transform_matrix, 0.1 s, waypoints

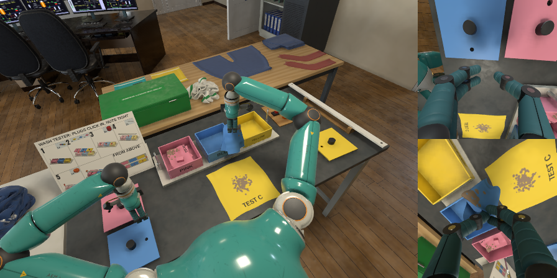R 519 -265 208, 2 -1 -100, -89 46 -2, 0, tips 0 -5 142, 12 5 144, -12 6 145. L 368 204 132, 0 0 -100, 100 1 0, 22, tips 0 20 145, 12 -19 146, -12 -19 147. Base. Camera -85 67 850, 66 -24 -71, -42 -90 -9
right matrix: -0.464 -0.886 0.018 0.519 -0.886 0.464 -0.008 -0.265 -0.001 -0.020 -1.000 0.208; gripper: 0.000; thumb: 0.000 -0.005 0.142; index: 0.012 0.005 0.144; middle: -0.012 0.006 0.145
left matrix: -0.011 1.000 -0.004 0.368 1.000 0.011 -0.004 0.204 -0.004 -0.004 -1.000 0.132; gripper: 0.022; thumb: 0.000 0.020 0.145; index: 0.012 -0.019 0.146; middle: -0.012 -0.019 0.147
base: 0.000 0.000 0.000

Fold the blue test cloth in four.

right matrix: -0.660 -0.751 -0.001 0.538 -0.751 0.660 -0.002 -0.285 0.002 0.000 -1.000 0.213; thumb: 0.000 0.022 0.123; index: 0.012 -0.017 0.132; middle: -0.012 -0.017 0.131
left matrix: -0.011 1.000 -0.005 0.367 1.000 0.011 -0.004 0.204 -0.004 -0.005 -1.000 0.131; index: 0.012 -0.020 0.146
